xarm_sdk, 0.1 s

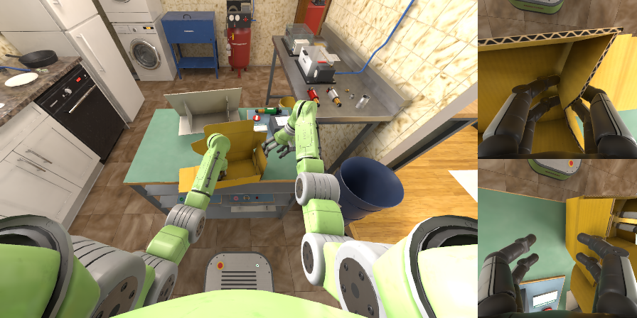R 585 -168 938, -6 32 -94, -17 93 33, 64, tips 18 -41 147, 18 39 147, -18 40 147, -18 -41 147. L 524 115 827, 1 13 -99, -7 99 13, 0, tips 18 11 148, 18 -3 144, -18 1 142, -18 16 148. Base. Head 0 54. Camera 102 0 1561, 58 0 -81, 0 -100 0
right.set_servo_cartesian([585.2, -168.1, 937.6, 160.8, 0.0, -169.3])
right.set_gripper_position(431)
right.move_thumb(18.5, -40.6, 146.7)
right.move_index(18.4, 39.3, 146.6)
right.move_middle(-18.4, 40.0, 146.7)
right.move_ring(-18.4, -41.2, 146.9)
left.set_servo_cartesian([524.1, 114.8, 827.0, 172.5, 0.8, -176.0])
left.set_gripper_position(0)
left.move_thumb(18.3, 11.1, 147.7)
left.move_index(18.4, -2.8, 144.2)
left.move_middle(-18.4, 0.5, 141.8)
left.move_ring(-18.4, 15.8, 148.4)
base.move(0.0, 0.0, 0.0)
head.move(0.1, 54.4)

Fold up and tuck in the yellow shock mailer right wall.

right.set_servo_cartesian([581.1, -140.2, 942.2, 160.7, 0.0, -169.5])
right.set_gripper_position(433)
right.move_thumb(18.5, -41.0, 146.7)
right.move_index(18.4, 40.1, 146.7)
right.move_middle(-18.4, 41.3, 146.7)
right.move_ring(-18.4, -40.9, 146.9)
left.set_servo_cartesian([521.7, 111.3, 811.6, 173.9, 0.2, -176.1])
left.set_gripper_position(3)
left.move_thumb(18.7, -4.4, 141.2)
left.move_index(18.4, 8.8, 138.4)
left.move_middle(-18.4, 8.1, 137.9)
left.move_ring(-18.4, -9.3, 138.1)
base.move(0.1, 0.1, 0.0)
